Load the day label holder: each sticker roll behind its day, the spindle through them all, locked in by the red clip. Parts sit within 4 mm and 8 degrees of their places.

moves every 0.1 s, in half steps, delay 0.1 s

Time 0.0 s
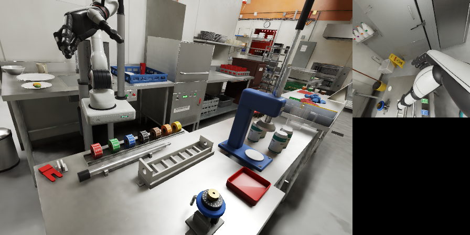C524 R434507400559551437421519442136t521485675i530648677m506649678r482650673l460647646e370489550

hold
Ri499500500m500497500
Ri497500500m500473498r500485502l500497502
Ri494500500m501438479r501441491l502469509
Ri493500499m502423446r502416458l509424494
Rm503445439r503429424l511414454
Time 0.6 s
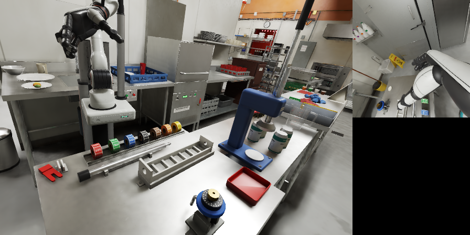C524 R434507400559551437421519442119t521485675i525648677m506601666r483608670l461627654e370489550

Rm502477457r501468434l507445436
Rr501494465l501486451
Rm500498491l500502478
Ri499501500m500500493r501500497l501501492
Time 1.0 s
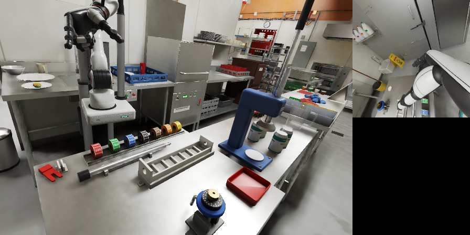C524 R434507400559551437421519442097t521484675i522643678m509562612r485557596l469555591e370489550

R504508499501498504500t500506501i499496500m500500495l501500495
R513518497502492511500t500511501i500490500
R525532495504486520500t500513501i500488500
R533542495507484526500t500513500i500489500
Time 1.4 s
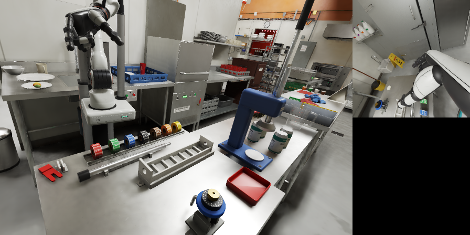C524 R436510400558555440422515439085t522493676i521635678m509562606r486557593l470555585e371488547

R536546496506482529500t500512500i500488500
R537546497505480530500t500512500i500488500
R536548498505480530500t500513500i500489500
R535548501506480529500t500512500i500490500
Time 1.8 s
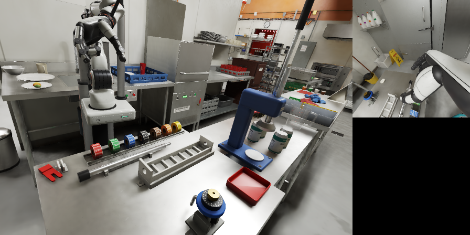C524 R443521399551570451430501429062t522508677i521620678m509562606r486557593l470555585e372485540

R534546503506480529500t500511500i500495500
R532544504504480529500t500503500i500496500
R532546504504478529500t500503500
R531544505504478529500i500496500
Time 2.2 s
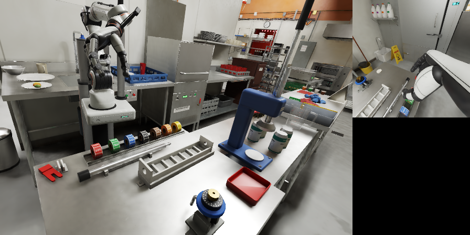C524 R450531400541581459441490420047t522519677i521613678m509562606r486557593l470555585e374483535

R529542506505480527500t500510499i501489499m500500496r500501497l501501497
R529542509505480527500t500502500i500498500m500500499r500501500l501500500
R529542509504478529500t500499500i500503500m500500501r500500501
R528542511504478529500
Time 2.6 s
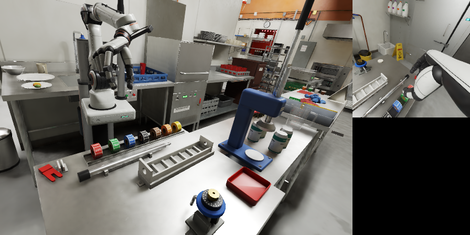C524 R457542403526591468460480411039t522524676i522607678m509562604r486557592l470556584e378481527

R525542510502478527500
R526540512502478527500
R526540512502478527500
R525540513502478527500
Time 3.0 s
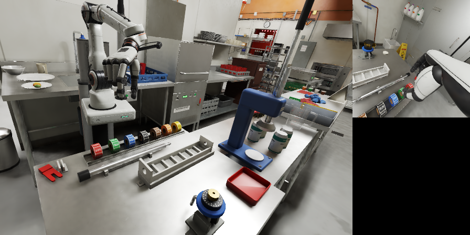C524 R462552405509596473481475405044t522521676i522611678m509562606r486557594l470555585e382479521

R523540514504476529500
R522538513502478527500
R522536513501478526500
R522538516502476527500
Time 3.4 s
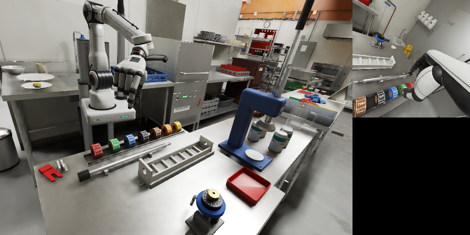C524 R466561408492596474503474403044t522521676i522611678m509562606r486557594l470555585e387479517

R520536517502478527500
R519534516501478526500
R519534516501478526500
R519534516499478527500
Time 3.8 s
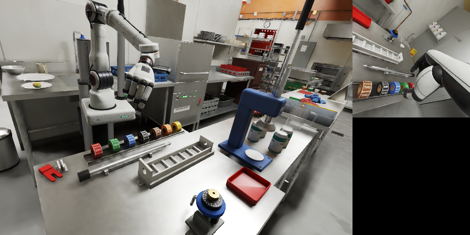C524 R470569412476593472525478406044t522521676i522611678m509562606r486557594l470555585e393479513

R519534516501476528500
R518532518502476527500
R517530517501476526500
R517532517499476527500
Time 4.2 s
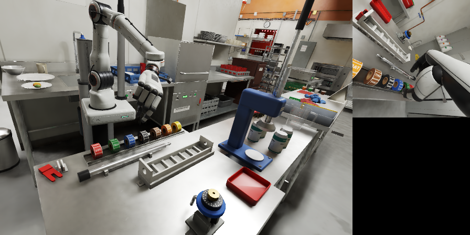C524 R474576415462586466545486412044t522521676i522611678m509562606r486557594l470555585e399479509

R517530517499478527500
R516528518498478525500
R514526517498480523500
R510520512499484517500
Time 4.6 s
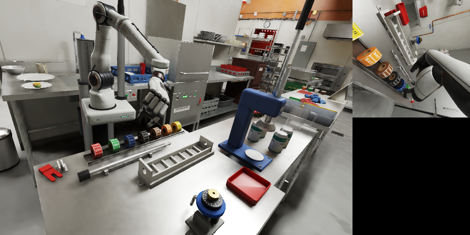C524 R477582418451576457562496422044t522521676i522611678m509562606r486557594l470555585e405480507

R507512508501490510500
R500502503501496504500
R498498501
hold
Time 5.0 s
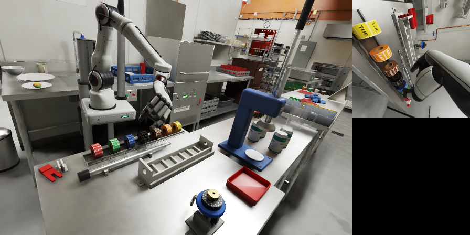C524 R479584420448572454567500426044t522521676i522611678m509562606r486557594l470555585e407480507

hold
R497500500
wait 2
R496498501
hold
R497498500
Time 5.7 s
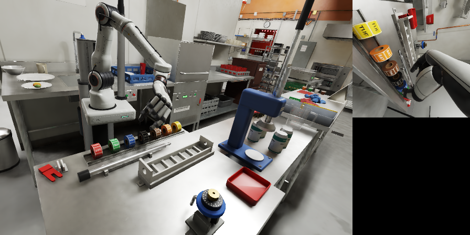C524 R479584420448572454567500425044t522521676i522611678m509562606r486557594l470555585e406480507

hold
hold
R495510497
R495522494
R492534491
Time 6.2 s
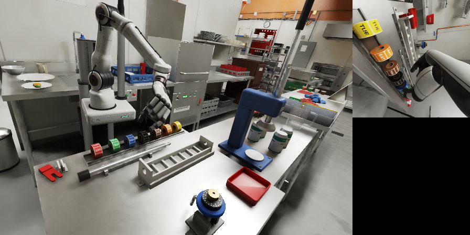C524 R478586419448572454567500425044t522521676i522611678m509562606r486557594l470555585e407480507

R491540489499502498500t500504500i500497500
R492542491t500506500i500495500
R493538495
R496530498t500505500i500495500
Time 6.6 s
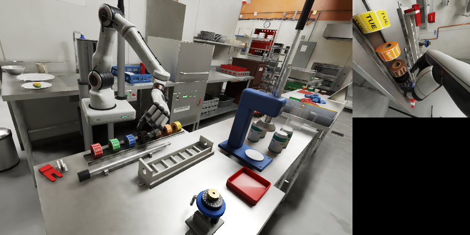C524 R477596417448572454566500425038t522526676i522607678m509562606r486557594l470555585e413482503

R497520500t500504500i500495500
R498510501t499504500i499495500
Rt499504500i499495500
R498498501502500499500t500504500i500499500
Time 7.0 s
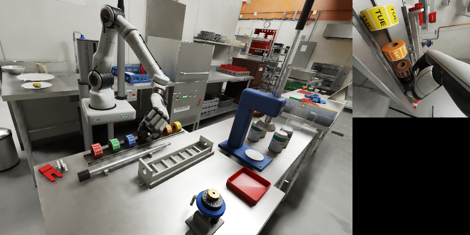C524 R477599417448572454566499425032t521530677i521603678m509562605r486557594l470555585e414482503

R497498500i501495499m500500499r500500499l500500499
Rt501509499i501489498m500500496r500501496l500500497
R497496500t501514497i501484497m500499495r500500496l501500496
R497482500m500500495r500500496l501501496
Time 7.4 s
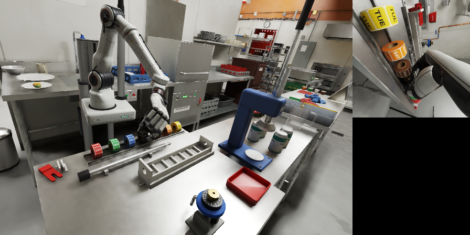C524 R477599417449573455566500425029t521531677i521601678m509562602r486557590l470555582e414482503

R499462498t501516497i502485497m500500495r500500496l501501496
R504438486m500500496r500500496l501501496
R508428467m500500496r500501496
R516448436m500500496r500501496l500501497
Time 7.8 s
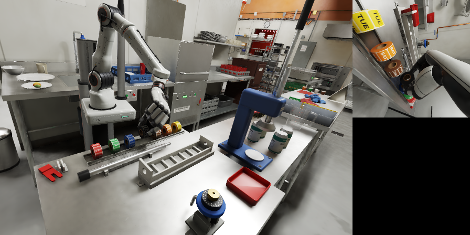C524 R478589415449573454566500425029t521531676i522601678m509562597r486557586l470556578e410481504

R525476410m500500496r500501496l500501497
R529496399m500500496r499501496l500501497
R532500396
R532500393m500501497r499502498l500501498
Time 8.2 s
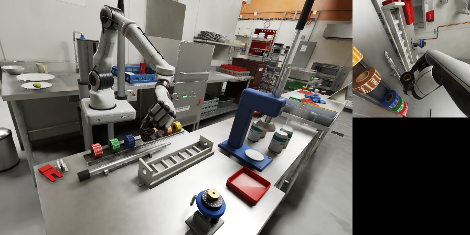C524 R485584392448573456565501424029t521531677i522601678m509562591r486558581l470558574e419485495

R529502396
R529502396m500502498r500502499l500501499
R527500403
R519500431
